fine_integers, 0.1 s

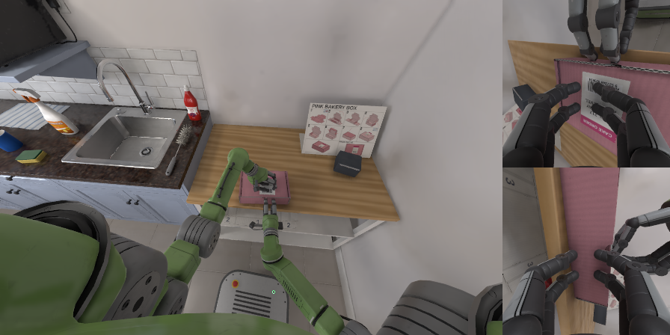R 465 -12 840, 94 13 -31, 31 4 95, 24, tips 18 -20 147, 18 20 146, -18 19 147, -18 -20 147. L 537 -6 896, 9 -57 -82, -12 81 -57, 17, tips 18 17 147, 18 -16 146, -18 -17 146, -18 17 146. Base. Camera 104 12 1601, 60 10 -80, 17 -99 0
46519,-1191,83951,13566,15494,11330,2359,1825,-2000,14675,1842,1959,14629,-1842,1929,14674,-1842,-1994,14682,53734,-552,89577,-2169,29440,-9242,1712,1834,1695,14651,1842,-1617,14631,-1842,-1652,14641,-1842,1666,14600,0,0,0

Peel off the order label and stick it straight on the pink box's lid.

46716,-1171,83878,13582,15504,11318,2410,1826,-2026,14683,1842,1975,14719,-1842,1958,14709,-1842,-2015,14681,53327,-591,89456,-2163,29474,-9296,1928,1835,1804,14685,1842,-1769,14671,-1842,-1808,14679,-1842,1829,14636,3,-7,1
